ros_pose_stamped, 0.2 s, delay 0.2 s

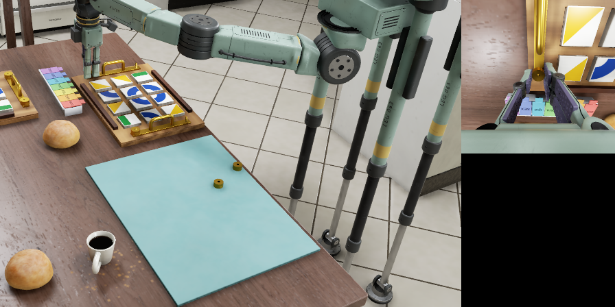R 684 -511 45, 0 0 -100, 3 100 0, 22. Base. Camera 1369 1022 986, -51 -63 -59, -82 57 11
pose: {position: {x: 0.6837, y: -0.5113, z: 0.0451}, orientation: {x: -0.016, y: -1.000, z: 0.001, w: 0.000}}
gripper: {position: 0.0215}
base: {forward: 0.0000, left: 0.0000, turn_left: 0.000}

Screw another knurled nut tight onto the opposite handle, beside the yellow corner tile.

pose: {position: {x: 0.6833, y: -0.5112, z: 0.0451}, orientation: {x: -0.162, y: -0.987, z: 0.000, w: 0.001}}
gripper: {position: 0.0120}
base: {forward: -0.0002, left: 0.0001, turn_left: 0.000}
